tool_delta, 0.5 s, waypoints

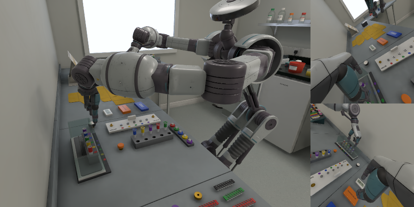R -155 298 1111, 0 100 0, -72 0 -69, 22, tips 21 29 153, 23 87 155, 9 54 93. L -275 381 738, -3 100 -4, 47 -2 -88, 37, tips 22 -19 153, 21 -97 155, 9 -54 93. Base. Camera 544, 0 40 92, 100 -1 0

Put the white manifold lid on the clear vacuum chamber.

R501499500500500500501t500499500i499500500m500500500 L594445523499499499501t500500500i500500500m500500500 B499500500
